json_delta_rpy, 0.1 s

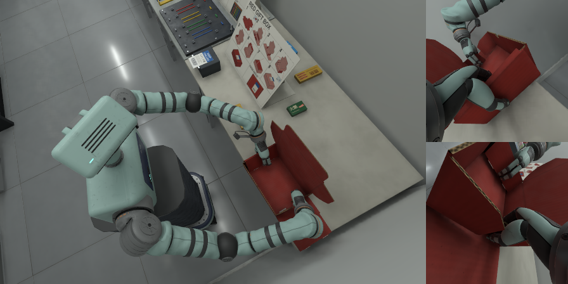R 621 -263 866, 28 0 -96, 13 99 4, 0, tips 11 34 104, 17 43 104, 7 45 104. L 545 -57 877, 2 -5 -100, -19 98 -6, 35, tips 13 -18 104, 18 -65 105, 3 -66 105. Base. Camera 350 -337 1859, 1 40 -92, 95 -29 -11

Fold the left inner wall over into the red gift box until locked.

{"left": {"grip": 0.22, "thumb": {"thumb_x": 0.0, "thumb_y": -1.3, "thumb_z": -0.6}, "index": {"index_x": 0.1, "index_y": 0.9, "index_z": -0.1}}}
